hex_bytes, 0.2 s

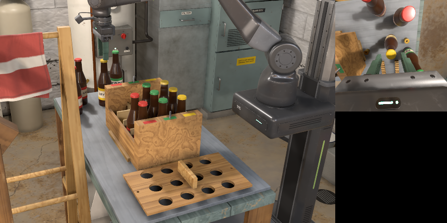R -233 516 1534, 0 100 0, -42 0 91, 48. Base. Camera 741, 1 44 90, 100 -3 0

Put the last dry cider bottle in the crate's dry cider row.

8007FE911800800800910800800800
